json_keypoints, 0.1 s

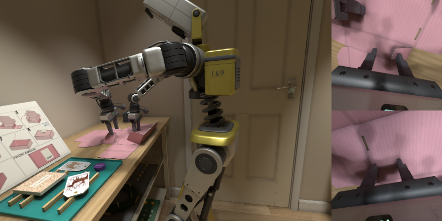R 469 -51 815, 1 0 -100, -30 95 0, 50. L 507 95 862, 6 -22 -97, -30 93 -23, 50. Base. Camera -211 703 1141, 51 -84 -20, -86 -50 -6
{"right": {"points": [468.4, -51.6, 934.8, 479.5, -84.7, 814.8, 458.6, -18.1, 814.8]}, "left": {"points": [499.8, 121.8, 978.7, 496.5, 127.6, 853.9, 517.1, 62.7, 869.9]}, "base": [0.0, 0.0, 0.000]}

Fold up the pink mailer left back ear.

{"right": {"points": [467.4, -52.9, 920.8, 477.9, -86.0, 800.8, 456.2, -19.5, 800.9]}, "left": {"points": [501.4, 118.4, 949.8, 499.8, 120.9, 824.8, 520.2, 56.4, 842.9]}, "base": [-0.1, 0.2, 0.000]}
